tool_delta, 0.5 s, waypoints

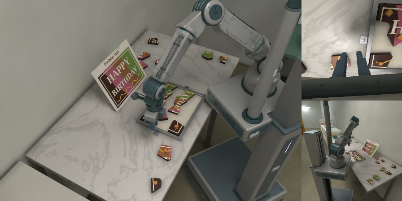R 9 1014 801, 0 100 1, 35 -1 94, 19. Base. Camera 1124, 0 73 68, 100 0 0

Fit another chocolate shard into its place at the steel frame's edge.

R423303525501500476500
